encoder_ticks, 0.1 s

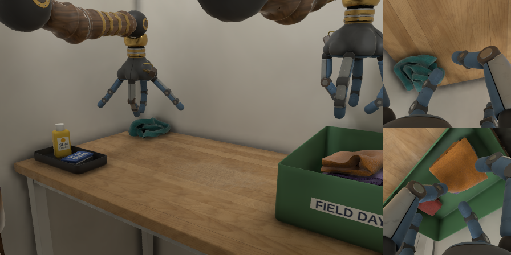R joints 13 17 4 87 -1 -104 76, 642 -410 207, 0 0 -100, -7 -100 0, 37, tips 0 -12 179, 73 0 179, 0 44 179, -91 0 179. L joints -42 17 52 83 -16 -89 11, 654 236 127, 7 5 -100, -93 -36 -8, 30, tips 0 24 178, 146 0 157, 0 -25 179, -140 0 163. Torso joints 665. Base. Camera -181 -481 339, 83 50 -25, 52 -86 0
2200,2245,2099,3042,2035,859,2912,37,0,-12,179,73,0,179,0,44,179,-91,0,179,1575,2246,2640,2992,1869,1033,2175,30,0,24,178,146,0,157,0,-25,179,-140,0,163,665,0,0,2048

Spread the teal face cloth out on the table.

2201,2245,2099,3042,2035,859,2912,37,0,-12,179,73,0,179,0,44,179,-91,0,179,1603,2277,2642,2932,1838,1093,2219,30,0,24,179,146,0,157,0,-24,179,-145,0,159,665,0,0,2048
